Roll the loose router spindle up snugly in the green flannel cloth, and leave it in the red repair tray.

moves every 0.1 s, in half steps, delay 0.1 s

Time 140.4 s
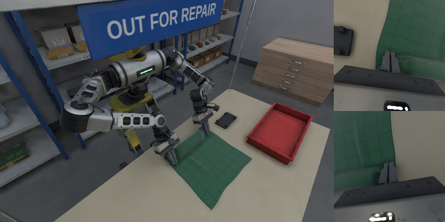C540 R508665355535588467428503431002e430585344 L554665400532588464428498431002e562639483

R497504497500500503500 L503502500501500499500
R496504496498500504500 L504502502504500499500
R496504496498500504500
R499500499
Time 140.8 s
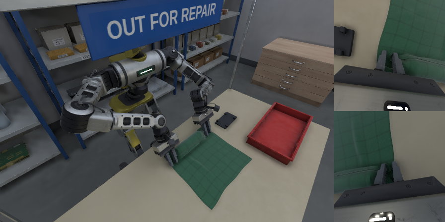C540 R507666354533588466428500431018e430585345 L554666400532588466428500431018e562639482

R499482499 L504480502
R497458497 L505454503
R495442494 L508438509503504492500
R492434491 L512436513505508482500
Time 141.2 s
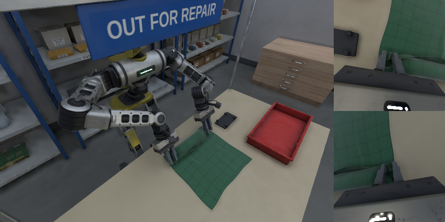C540 R506658354533588466428500431018e427581345 L555657401534588466427502432018e564636481

R484432482 L516448518508514469500
R476432476 L519464521512520460500
R475442474 L519476521514522456500
R479458479e464482508 L519482521513522454500
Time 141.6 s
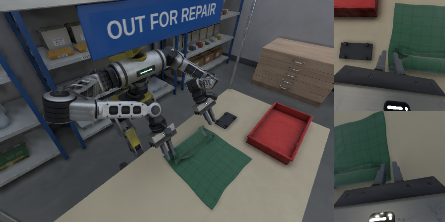C540 R501644349533588466428500431018e417576346 L559648405553578467423528443018e567630480

R488476487 L519484521513522454500
L517484519514522456500
L517484519515522454500
L514484519514522453500e515470516
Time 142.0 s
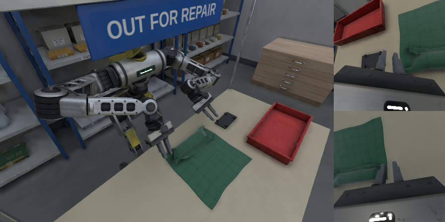C540 R500641347533588466428500431018e415575347 L563645410571560464430559461018e570625484

R500500500 L513484521513522454500e514472522
L513482518513522454500
L513484518514522456500
L510484518514524456500
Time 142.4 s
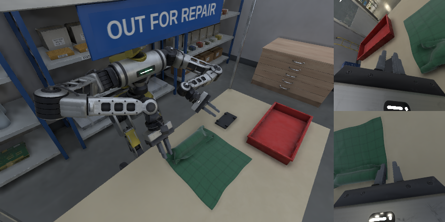C540 R500641347533588466428500431018e415575347 L566641414581537455450584478018e572620489

L510484518513524454500
L510482518513522454500
L510482518514522456500
L509484516512520457500
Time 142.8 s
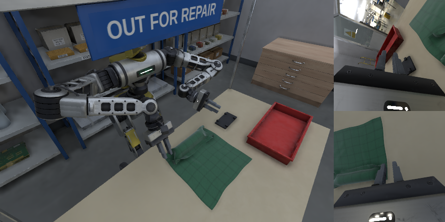C540 R500641347533588466428500431018e415575347 L568637418581514443480598494018e574615498

L506488513509518465500e501478537
L504492510507514475500
L501494504505508485500
hold
